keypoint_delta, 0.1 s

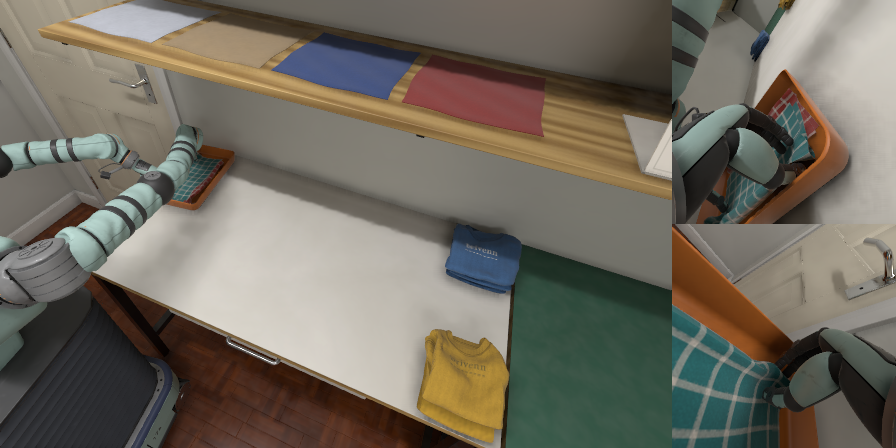R -507 815 1070, 11 95 29, -72 -13 68, 23, tips 13 22 104, 18 57 105, 3 57 105. L -560 818 890, 18 98 9, -97 16 16, 24, tips 13 -21 104, 18 -57 105, 3 -57 105. Base. Camera 1641, 4 74 67, 100 -5 0

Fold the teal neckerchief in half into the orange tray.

R500497500503500497496499503t500499500i500500500m500500500 L500496500504500499495501500t500500500i500500500m500500500 B500500500
